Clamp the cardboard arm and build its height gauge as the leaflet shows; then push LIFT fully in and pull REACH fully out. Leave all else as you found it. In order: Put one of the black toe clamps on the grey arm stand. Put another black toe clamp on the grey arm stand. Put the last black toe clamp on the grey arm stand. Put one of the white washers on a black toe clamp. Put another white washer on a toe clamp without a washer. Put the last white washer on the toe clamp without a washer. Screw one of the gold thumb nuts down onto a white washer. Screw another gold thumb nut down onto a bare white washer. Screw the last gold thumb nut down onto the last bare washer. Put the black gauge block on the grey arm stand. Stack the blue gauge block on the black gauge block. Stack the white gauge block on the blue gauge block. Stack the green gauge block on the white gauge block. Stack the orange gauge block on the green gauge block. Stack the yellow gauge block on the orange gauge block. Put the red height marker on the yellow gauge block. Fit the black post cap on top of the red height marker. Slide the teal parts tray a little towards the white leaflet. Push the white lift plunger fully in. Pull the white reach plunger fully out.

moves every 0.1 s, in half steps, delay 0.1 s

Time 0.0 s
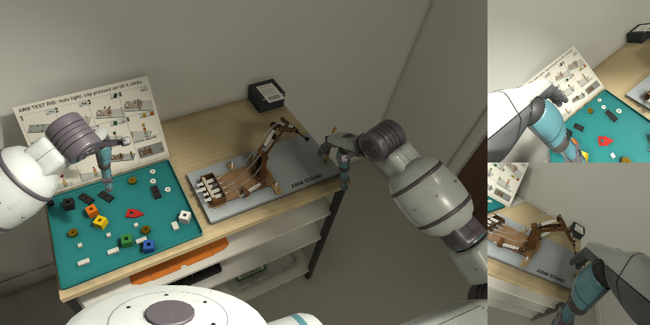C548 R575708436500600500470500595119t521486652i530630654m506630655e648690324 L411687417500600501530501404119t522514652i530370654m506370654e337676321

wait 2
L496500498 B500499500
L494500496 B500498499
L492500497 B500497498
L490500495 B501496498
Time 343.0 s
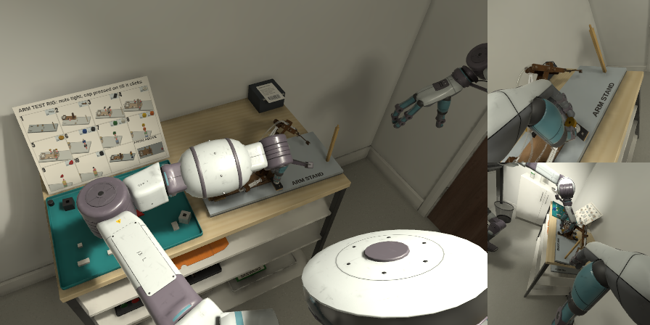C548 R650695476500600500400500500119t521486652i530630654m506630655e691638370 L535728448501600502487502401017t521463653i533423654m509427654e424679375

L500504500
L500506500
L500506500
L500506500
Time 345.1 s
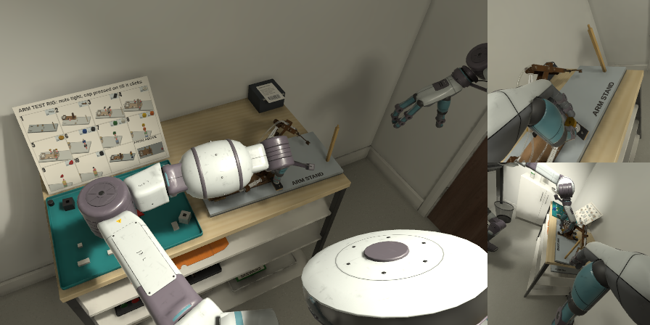C548 R650695476500600500400500500119t521486652i530630654m506630655e691638371 L535728447499600503487503401017t521462653i534423655m509427654e425679375

L500504500
L499506502
L500508500
L500506500
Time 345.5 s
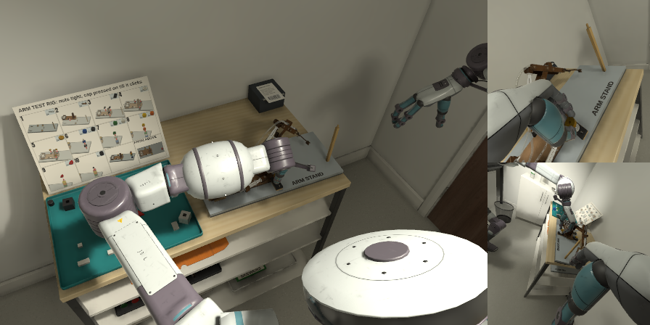C548 R650695476500600500400500500119t521486652i530630654m506630655e691638371 L536729447498600504487503401017t521462653i534423655m509427654e425679376

L500502500502500501500
L500500500
hold
hold
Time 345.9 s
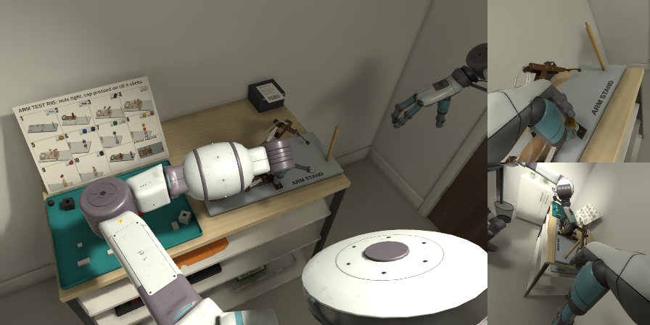C548 R650695476500600500400500500119t521486652i530630654m506630655e691638370 L536729447498600504487504401017t521462653i534423655m509427654e425680376

L500504500e500496500
L500510500e500498500
L500510500
L500510500
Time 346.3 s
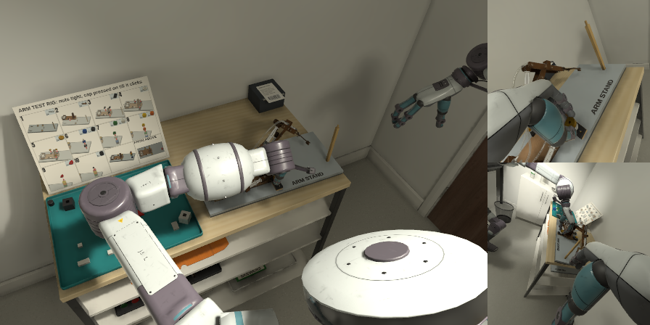C548 R650695476500600500400500500119t521486652i530630654m506630655e691638371 L536731447498600504487504401017t521462653i534423655m509427654e425679376

L500506500
hold
Lt502486497i498509497m500505498
Lt502488497m500504498
Lt501491498i499507498
Lt500497499i500502499m500501499
Lt500501500i500499500m500499500
hold
Lt500501500i500499500m500499500
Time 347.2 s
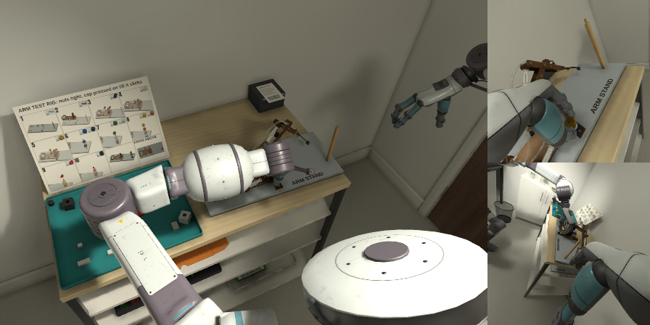C548 R650695476500600500400500500119t521486652i530630654m506630655e691638371 L535732447498600504487504401020t521464653i534422655m509425654e425680376

Li500499500m500499500
Lt500503500i500497500m500497500
Lt500504500i500495500m500495500
Li500497500m500495500
Lt501501500
L500500500498498499500t501498500m500497500
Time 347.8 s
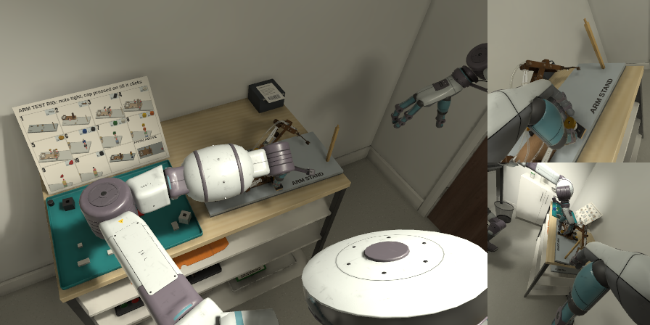C548 R650695476500600500400500500119t521486652i530630654m506630655e691638370 L536732447498600504487504401029t520468653i534418655m509420654e425680376

L499500502498486499500m500499500
L500502504497474497500t500497500i500503500m500502500
L501502503497472497500t500495500i500505500m500504500
L501502503496480498500t501492498i500504499m500503499
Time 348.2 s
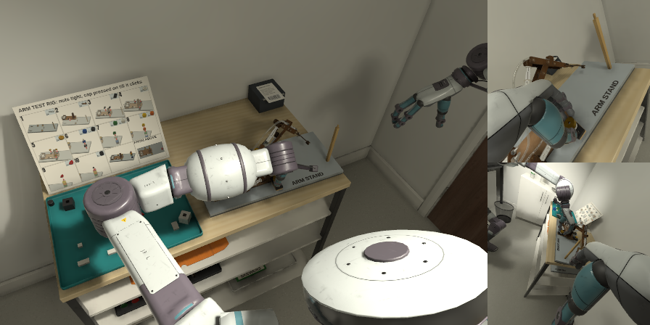C548 R650695476500600500400500500119t521486652i530630654m506630655e691638371 L536732448500600502500502400026t521466653i534419655m509420654e427681377

L501502503498524499500t502483495i499507497m500506497e489494491
L501500503498570499500t503479493i499508497m500507496
L498498504500586500500t503481494i499506498
L500498506501584498500t501480494i499506499m500506498e465498468
